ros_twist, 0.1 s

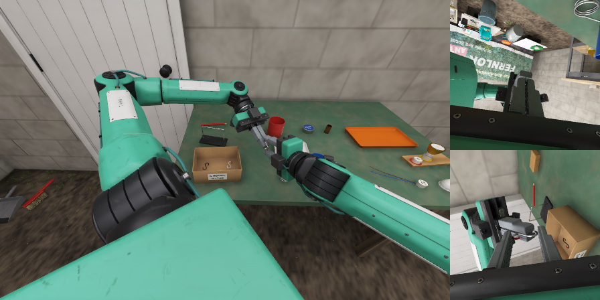R 426 355 187, 14 94 -30, -2 -30 -95, 39. L 429 374 180, -6 -90 -44, 100 -6 -1, 2. Camera 97 74 548, 38 63 -68, 85 -52 0

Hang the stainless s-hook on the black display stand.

right_twist: {linear: {x: 0.000, y: 0.000, z: 0.000}, angular: {x: 0.00, y: 0.00, z: 0.00}}
right_gripper: {position: 0.055}
left_twist: {linear: {x: 0.000, y: 0.000, z: 0.000}, angular: {x: 0.00, y: 0.00, z: 0.00}}
left_gripper: {position: 0.000}
